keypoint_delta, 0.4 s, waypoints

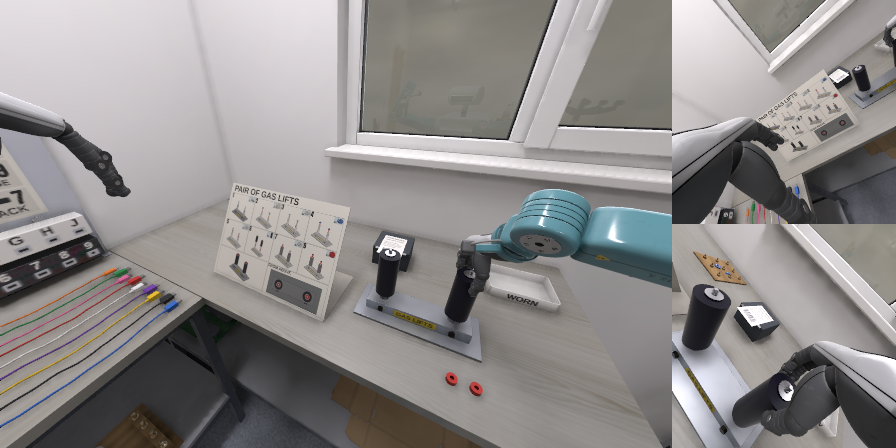R 284 335 362, 0 100 0, 21 0 98, 44, tips 15 16 124, 24 75 125, 6 74 125. L -305 102 229, 0 100 0, -21 0 -98, 96, tips 15 12 123, 21 -106 124, 4 -106 125. Base. Head 12 29. Camera 500, 0 48 88, 100 0 0

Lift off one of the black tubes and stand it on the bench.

R500492501503499515497499484t501519497i499491499m500492498 L500500500
